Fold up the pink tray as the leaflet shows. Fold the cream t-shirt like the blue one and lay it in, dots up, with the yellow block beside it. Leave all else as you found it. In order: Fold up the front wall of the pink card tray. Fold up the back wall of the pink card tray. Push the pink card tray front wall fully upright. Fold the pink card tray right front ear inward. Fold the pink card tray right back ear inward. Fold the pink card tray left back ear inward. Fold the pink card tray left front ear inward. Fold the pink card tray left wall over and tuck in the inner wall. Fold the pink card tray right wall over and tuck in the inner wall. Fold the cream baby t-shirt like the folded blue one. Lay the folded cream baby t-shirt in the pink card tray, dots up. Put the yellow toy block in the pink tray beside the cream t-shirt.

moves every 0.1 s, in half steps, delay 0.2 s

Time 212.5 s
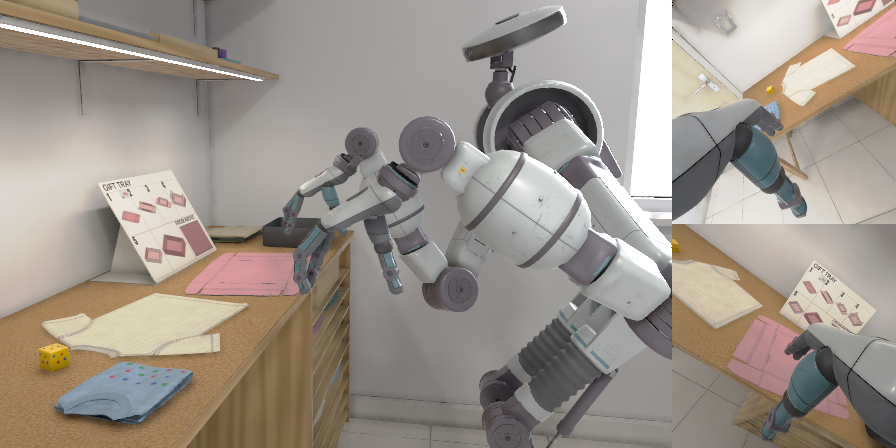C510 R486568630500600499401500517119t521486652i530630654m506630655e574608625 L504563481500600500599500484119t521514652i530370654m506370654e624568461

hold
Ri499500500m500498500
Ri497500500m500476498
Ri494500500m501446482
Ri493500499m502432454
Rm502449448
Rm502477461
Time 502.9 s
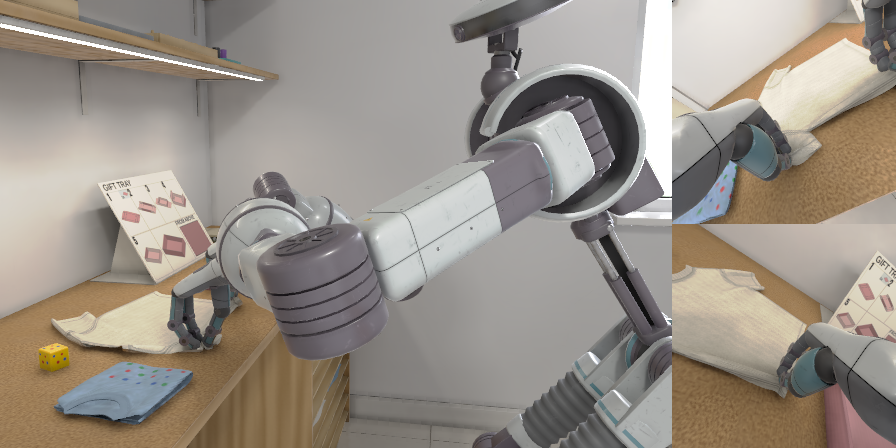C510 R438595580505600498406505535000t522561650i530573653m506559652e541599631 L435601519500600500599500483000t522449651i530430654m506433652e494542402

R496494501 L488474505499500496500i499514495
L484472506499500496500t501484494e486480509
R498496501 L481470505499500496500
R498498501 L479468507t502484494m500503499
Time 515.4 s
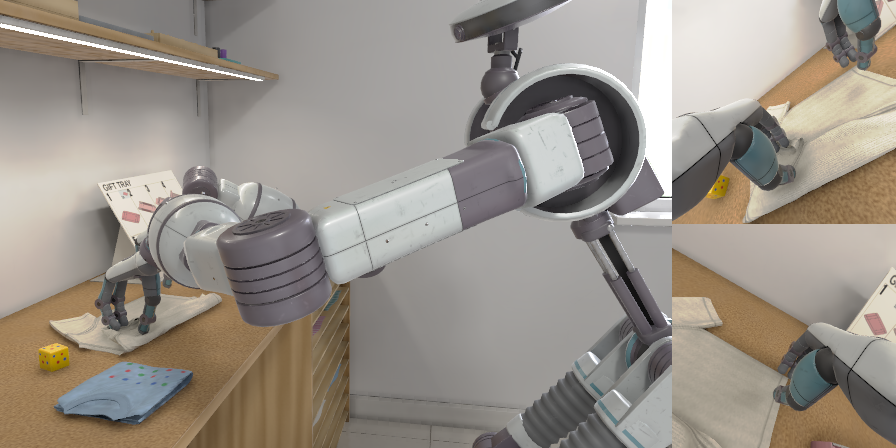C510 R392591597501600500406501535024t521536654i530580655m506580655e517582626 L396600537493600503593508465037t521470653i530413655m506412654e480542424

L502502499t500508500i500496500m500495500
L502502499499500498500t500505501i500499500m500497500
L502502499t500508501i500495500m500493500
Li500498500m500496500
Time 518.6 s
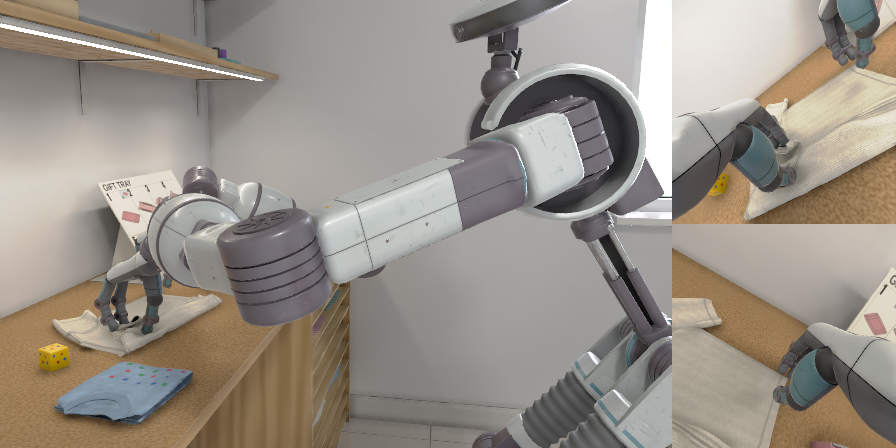C510 R392591597501600500406501535024t521536654i530580655m506580655e517582626 L397600536495600502594506465045t521473653i530410655m506406654e480542424

L504500499t500505501i500498500m500499500
L504502499t500508500i500496500m500495500
L503500497499500498500i500498500m500498500
L505500496t500509500i500495500m500495500
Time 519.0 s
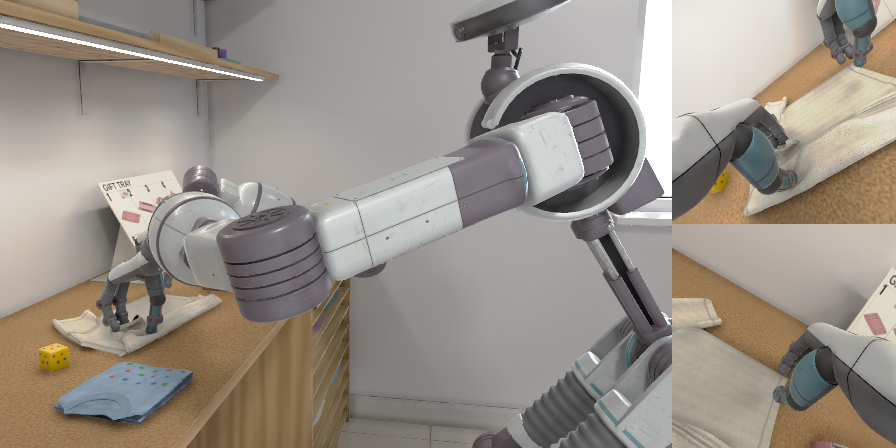C510 R392591597501600500406501535024t521536654i530580655m506580655e517581626 L398600536496600502594504465053t521478653i530406655m506405654e480541423

L504500499t500505500i500498500m500497500
L504502499t500507500i500495500m500494500
L503502497499500498500t500510500i500493500m500491500
Lt501514500i500490500m500487500
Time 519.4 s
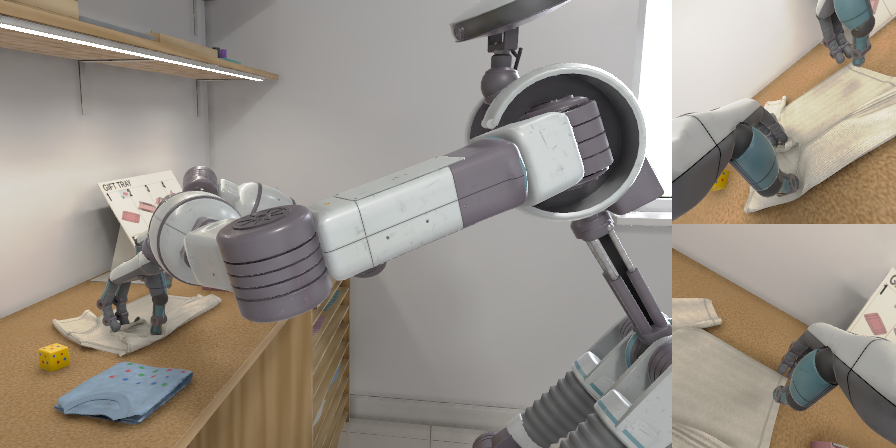C510 R392591597501600500406501535024t521536654i530580655m506580655e517581626 L399600536497600501594504465063t521485653i530402655m506401654e480541423

L502500499t501517499i500489500m500485499
Lt501518498i500489500m500484499
Lt500515498i500491500m500486499
Li500495500m500492500
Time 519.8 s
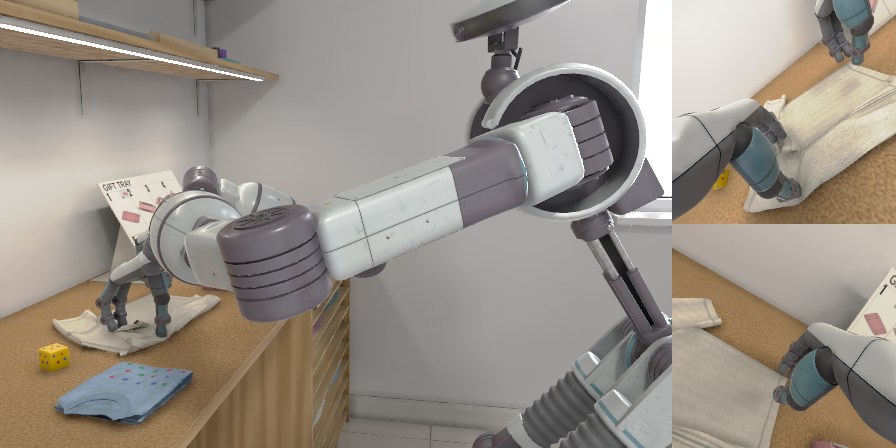C510 R392591597501600500406501535024t521536654i530580655m506580655e517581626 L399600535497600501594503465086t522496653i530392655m506388654e480540423

Lt500501501m500502501
Lt500490502i500504500
Lt500480503i500509501m500507501
Lt500473502i500514501m500508500
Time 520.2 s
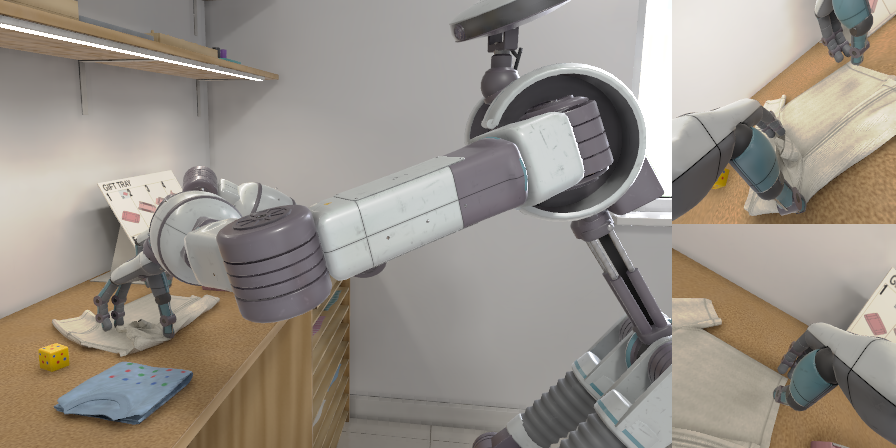C510 R392591597501600500406501535024t521536654i530580655m506580655e517581626 L400600535497600501594503465110t522511651i530384655m506376654e480540423

Lt500476501i500513500m500508500
Lt500488500i500507500m500506500
Lt500496499i500505499m500506500
Lt500499499i500504499m500507500
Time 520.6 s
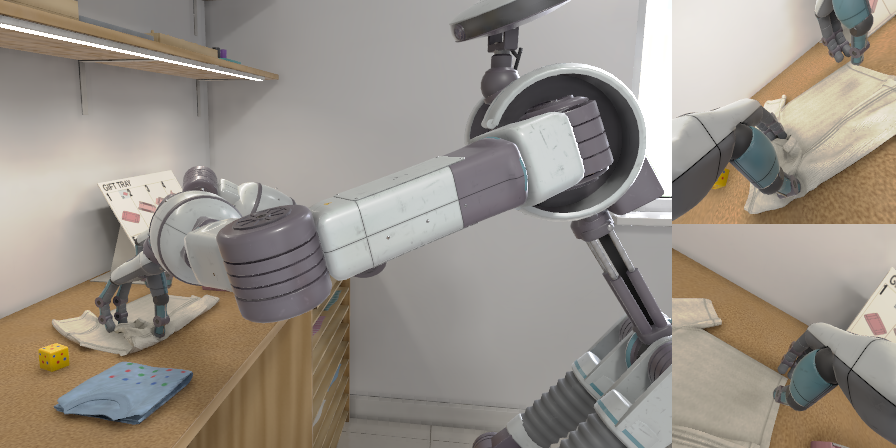C510 R392591597501600500406501535024t521536654i530580655m506580655e517581626 L400600535497600501594503465069t522482655i530399655m506387654e480540423

Lt500501499m500507500
Lt500500499i500503500m500506500
Li500503500m500505500
Li500502500
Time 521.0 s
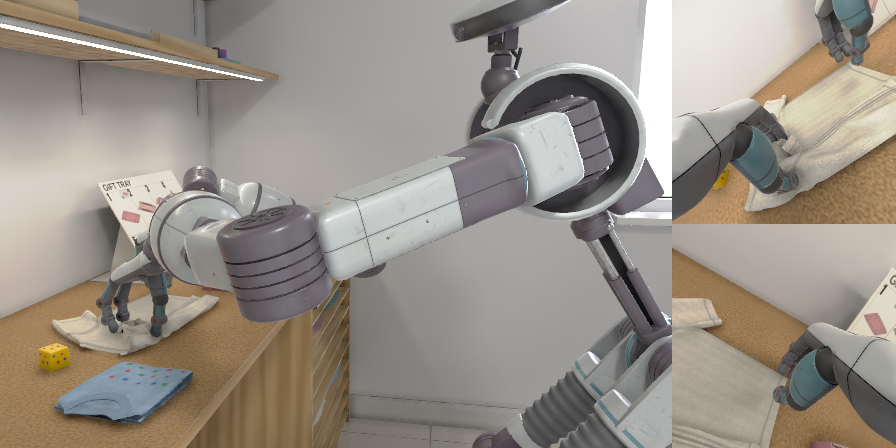C510 R392591597501600500406501535024t521536654i530580655m506580655e517581626 L400600535497600501594503465062t522481654i530403654m506394655e480540423

Lm500503500
Li500501500
hold
hold
R515500493501500504500 Lm500501500
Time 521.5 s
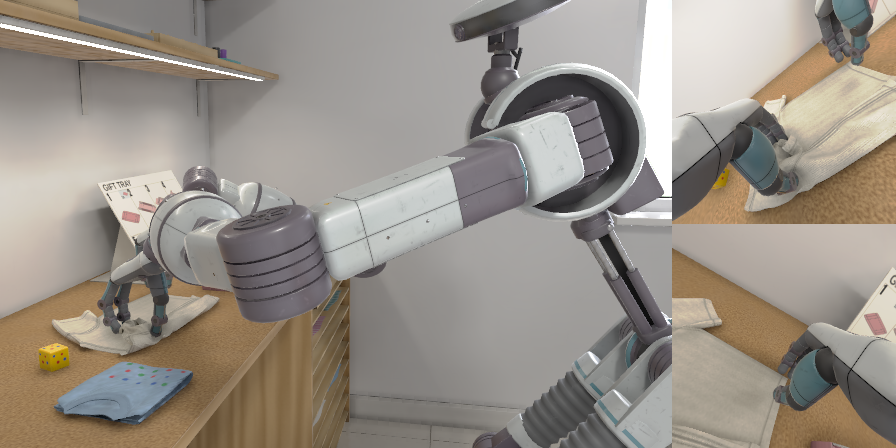C510 R392591597501600500406501535024t521536654i530580655m506580655e517581626 L400600535497600501594503465058t522481653i530405654m506399655e480540423

R530500483502500509500
R543502477505500512500 L500500500
R549502475506500513500e544532518
R554502474506500513500
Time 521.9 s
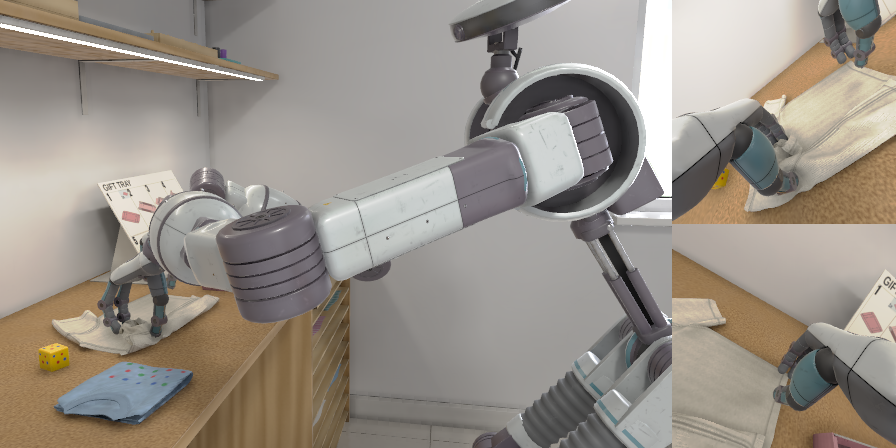C510 R396591595497600501406497535024t521536654i530580655m506580655e520584627 L399600535497600501594503465058t522481653i530406654m506400655e480540423

R555502473504500515500
R554504471506500516500
R552506472507498515500
R545512476505498512500
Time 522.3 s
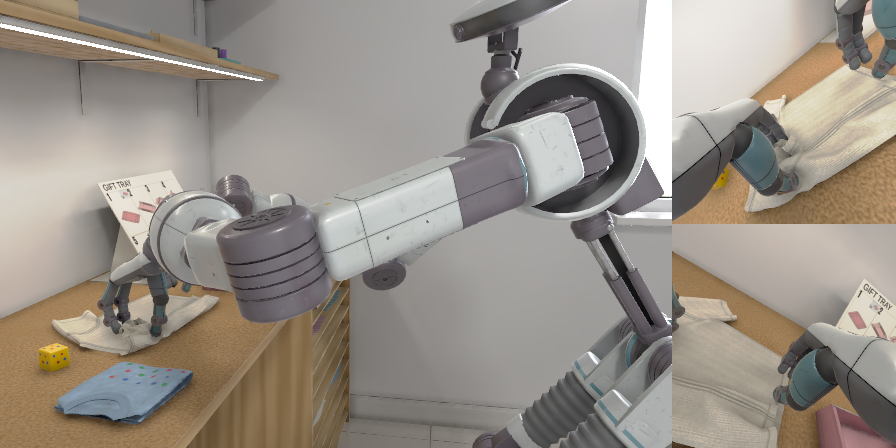C510 R407592590486599505408485535024t521536654i530580655m506580655e529591631 L399600535497600501594503465058t522481653i530406654m506400655e480541423

R537518482505500509500
R525524487
R516524492
R507518496e509504505
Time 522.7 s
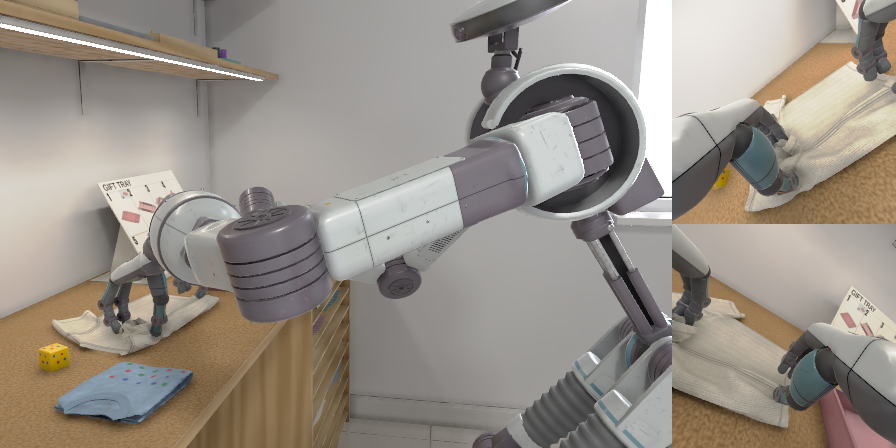C510 R415594586477597509409475534024t521536654i530580655m506580655e539597632 L399600535497600501594503465058t522481653i530406654m506400655e480541423

hold
Rt500499500
hold
Rt500498500
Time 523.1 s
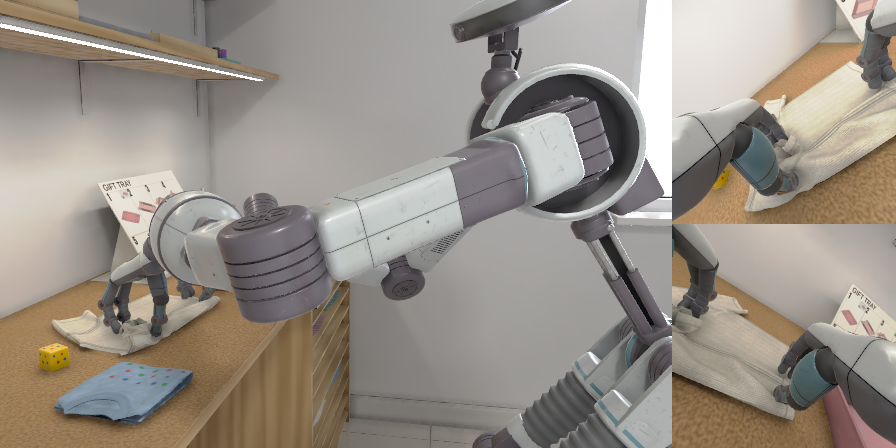C510 R417597586477597509409475534023t521537653i530580655m506580655e541599633 L399600535497600501594503465058t522481653i530406654m506400655e480541423

R500502500
R502502499
R506502498
R512502495t500497500
R513502494
R513500494t500496501
R513500494
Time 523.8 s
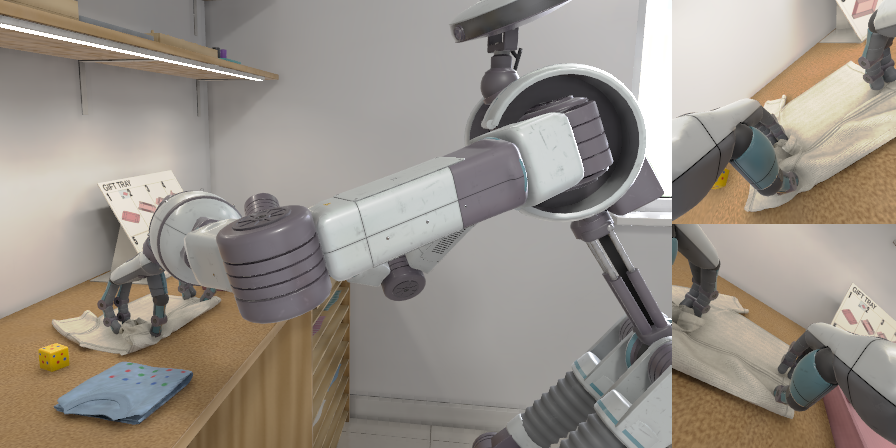C510 R418597585477597509409475534022t522537653i530580655m506580655e542599633 L399600535497600501594503465058t522481653i530406654m506400655e480541423

R513502494
R513502494t500497501
R516502494
R515502496
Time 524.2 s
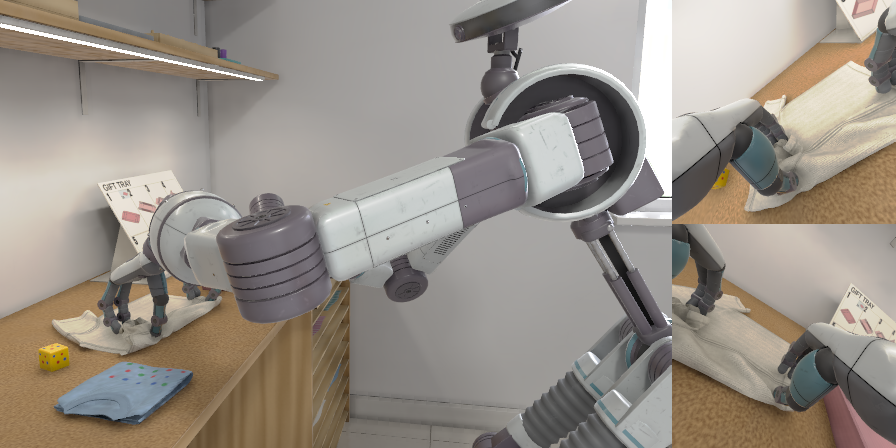C510 R421597584477597509409475534023t521536653i530580655m506580655e544600633 L399600535497600501594503465058t522481653i530406654m506400655e480541423

R510502497
R506502498
Rt499496501
hold
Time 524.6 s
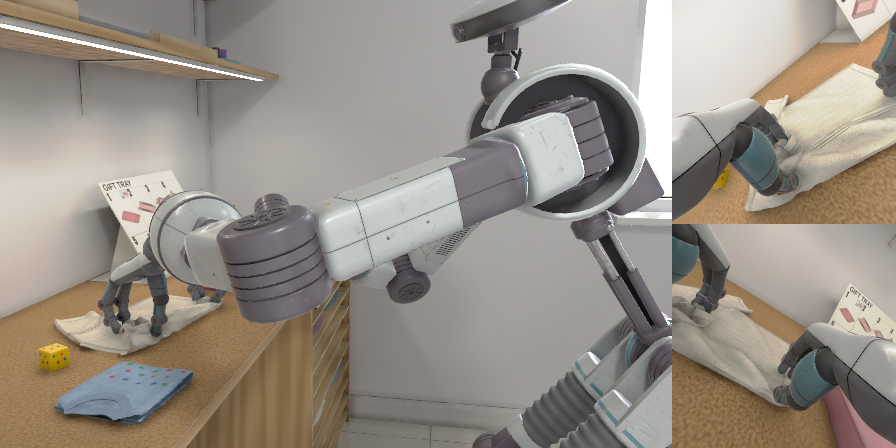C510 R424597583477597509409475534023t522537653i530580655m506580655e545601633 L399600535497600501594503465058t522481653i530406654m506400655e480541423

Rt499495501
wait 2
Rt499494501
hold
R500496500 L500494500
R497486500 L498480501
R496476501t499495500 L496466501
R493468504t500499500 L491460502
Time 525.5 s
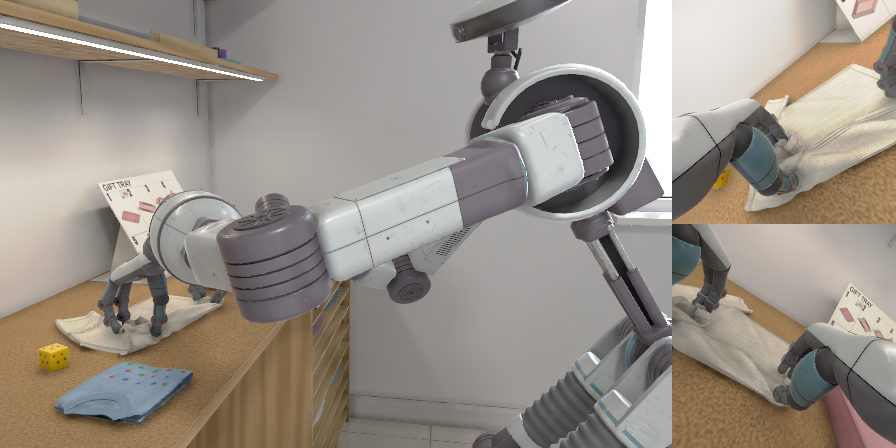C510 R424597583477597509409476534024t521536653i530580655m506580655e545601633 L400600535497600501594503465058t522481653i530406654m506400655e480541423

R489470506t501503499e481484505 L485462504t500496500i500503500m500502500e491478508
R481474508497500497500t501504499 L475466508500498500500t500488499i500508499m500504499e486478517
R472480513498500494500 L463472512499496498500t499500500i500500501m500501500e483482527
R464488516495500491500 L453484515500494497500t499500500i500501500m500503500e481490536
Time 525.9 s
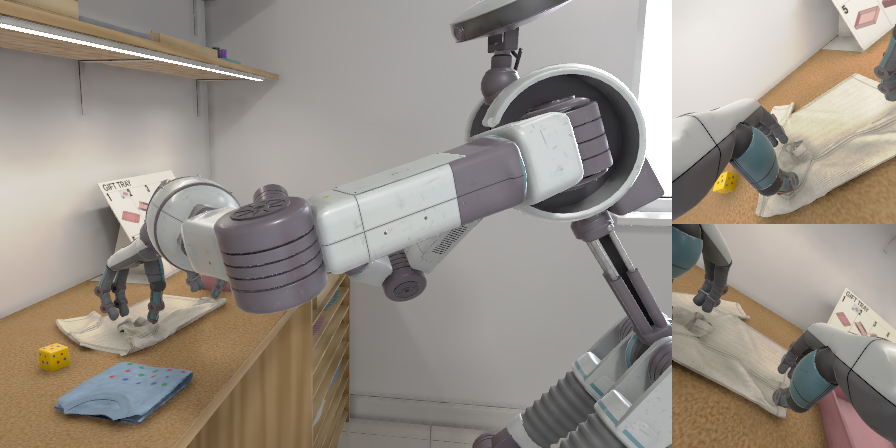C510 R423591583477597509409476534027t521532654i530580655m506580655e542599633 L398592536497600501594503465057t522480653i530406654m506400655e479537424

R458492519495500491500t500501500 L446488516500494497500t500500501i500502501m500505501e480490542
R457498520497500490500 L443492516499492498500i500506500m500509500e480492545
R457498520497500490500 L441492517500492500500t500496500m500506500e481492546
R458502521497500490500 L443496519500494500500t500496500m500506500
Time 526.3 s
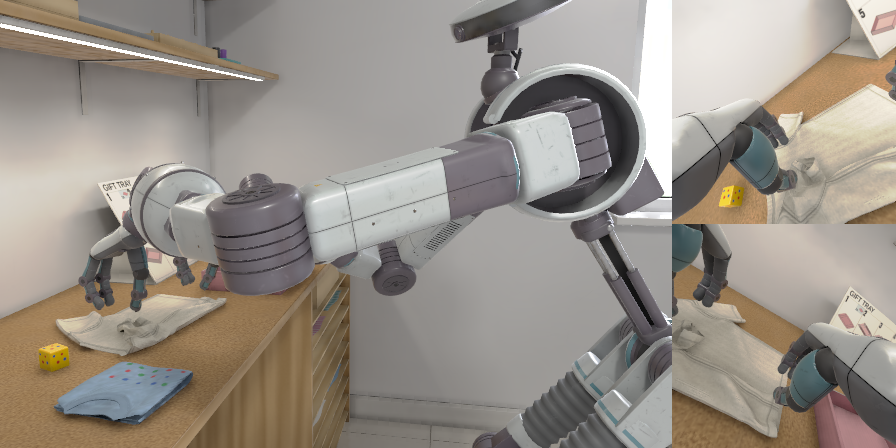C510 R416588586483598506408482534024t521535653i530580655m506580655e535595632 L389588538499600501595501468050t521477653i530410655m506404655e475534431

R457500520495500491500 L443498519500496500500t500496500m500504500
R458504519496500493500 L443504519498496501500t500492499i500506499m500503499
R458506519498500494500 L443508519t500501500i500500499m500501500
R457508520498500494500 L444510520t500501500
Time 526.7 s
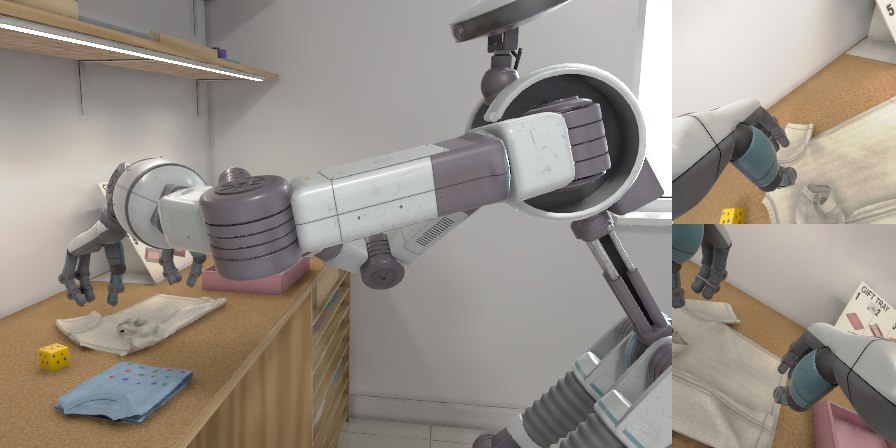C510 R407588590491600504407490534024t521536653i530580655m506580655e528590630 L377587542501600500596499473038t522472653i530414655m506412655e471533441

R458510519498502494500 L446512519t500501500i500497500m500501500
R460510517498502494500 L448512519m500501500e489494553
R464508516496500495500 L453514515t500499500
R470506514497500497500 L457510514
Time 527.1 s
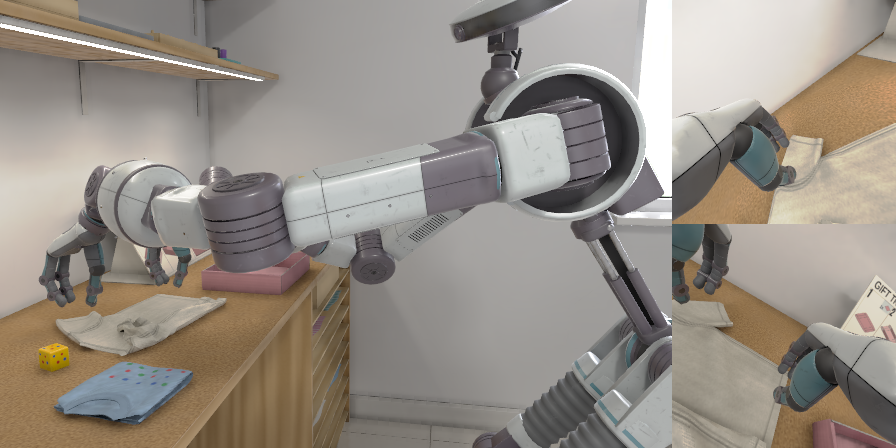C510 R399590594496600502406496535024t521536653i530580655m506580655e522586628 L365589546501600500596499474036t522471653i530415654m506414655e468533453

R478506511499500498500 L469506513
L485502507
R497500500500500500500
R502498499
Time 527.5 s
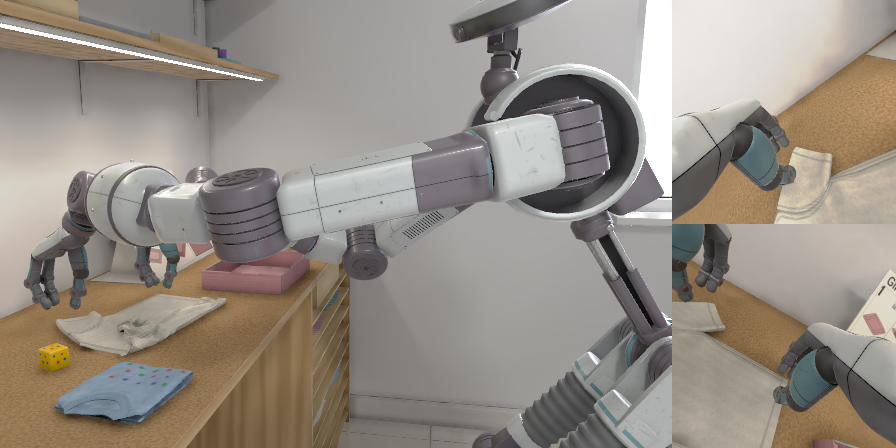C510 R392592597500600500406500535024t521536653i530580655m506580655e517583626 L356591549501600500596499474035t522470653i530415654m506414654e466532464

R500498500
hold
hold
R498500501
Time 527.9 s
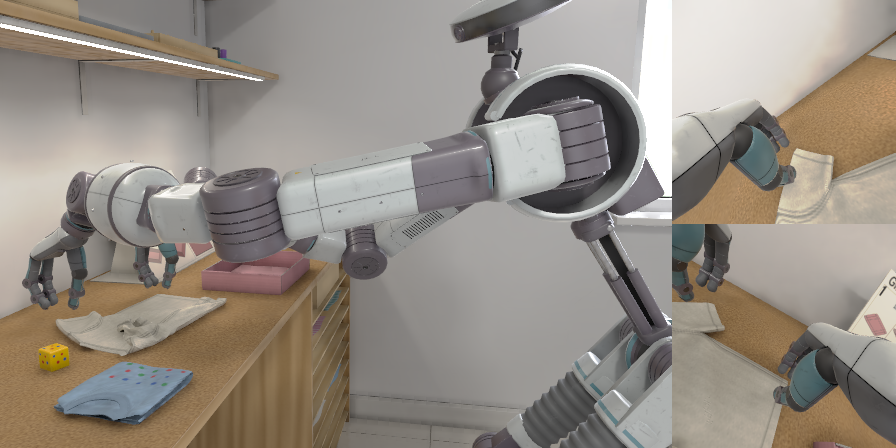C510 R392591596500600500406500535024t521536653i530580655m506580655e517583626 L356591549500600500596500474035t522470653i530415654m506414654e466533464

hold
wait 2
R498504501t500499500i500502500m500502500 L501504504500502500500t500499500i500501500m500501500
R497508503 L502508509500504500500t500498500i500500501
R494512505 L506514513500508500500t500492498i500503499m500503499
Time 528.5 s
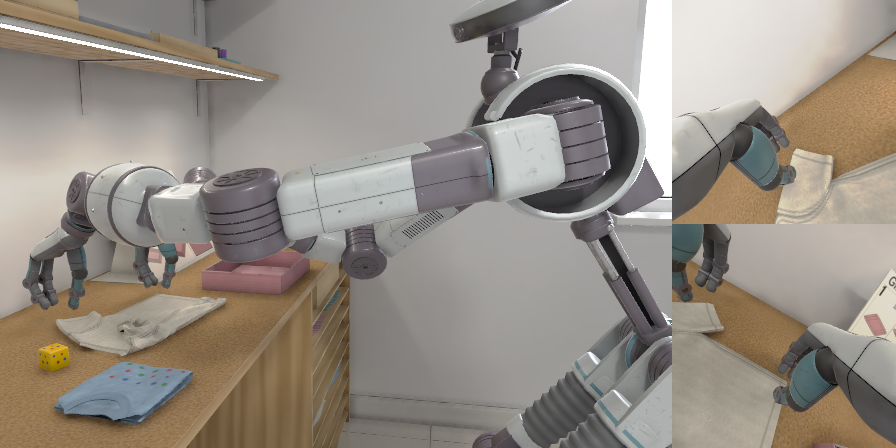C510 R392591597500600500406500535024t521536653i530580655m506580655e517582626 L356591549500600500596500474035t522470653i530415654m506414654e466533464

R491514505 L507516515500510500500t500499500i500501500m500501500
R491516505 L508518516500510500500t500496500i500503500m500502500
R493516504 L507520515500508500500t500503501i500498501m500499500
R497518503 L505524509500506500500i500499500
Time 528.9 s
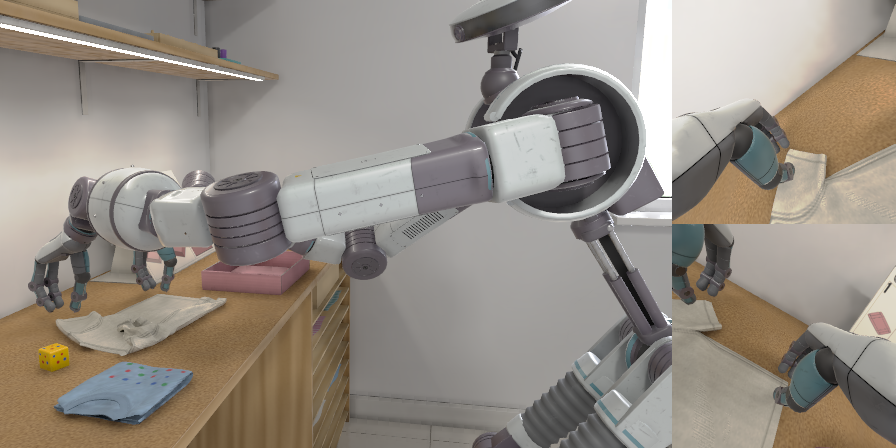C510 R390594598500600500406500535027t521535653i530582655m506582655e517583625 L357594551500600500595500468029t522466652i530417654m506416654e466534465

R500518500 L503526503i500499500
R501516502 L500522500
R500510500e505500506 L499514498
R500506500 L499506498
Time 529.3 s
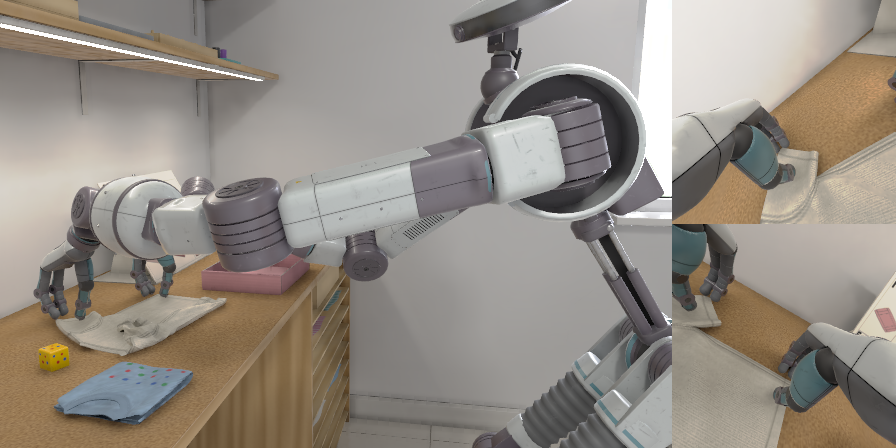C510 R389598598500600500406500535027t521535653i530582655m506582655e518584625 L358600553500600500594500465032t522468653i530416654m506416654e467537466

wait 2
Rt500499500 L500502500
hold
L500502500
Rt500499501 L500502500
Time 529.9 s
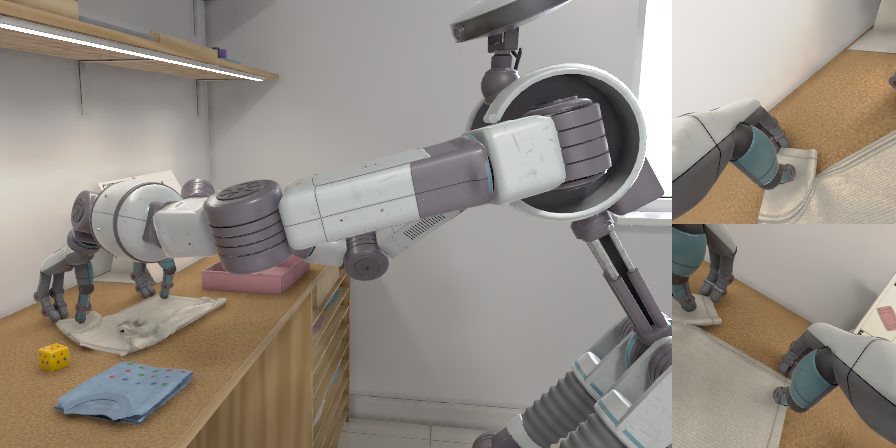C510 R389598598500600500406500535027t521535653i530582655m506582655e518583626 L358600553500600500594500465032t522468653i530416654m506416654e467537466

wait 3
R503504500501500502500 L500504500501500502500
R503504500501500504500 L500508500503500503500
Rt500498500 L500508500
hold
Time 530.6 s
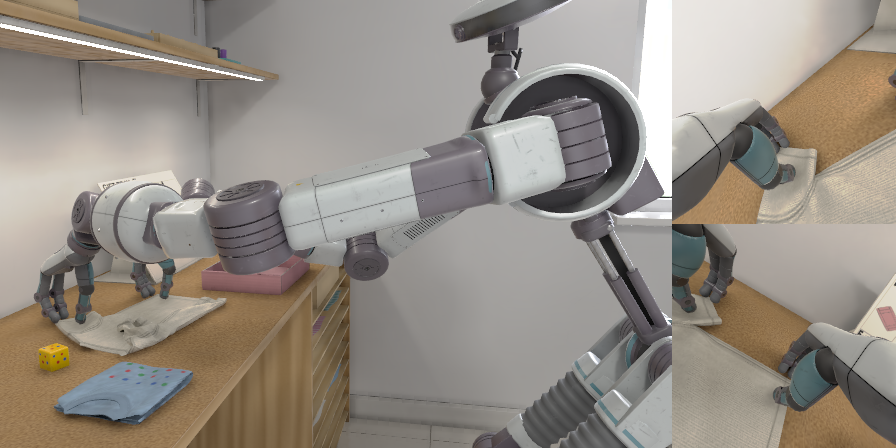C510 R390598598500600500406500535026t521535654i530582655m506582655e518583626 L358601553499600500594501465032t522468653i530416654m506416654e467538466

R500506500
Rt500497500 Lt500501500
Rt500500501i500498500m500498500 Lt500499500i500501500
Rt500504500i500495500m500495500 Lt500496500i500504500m500504500
Rm500495500
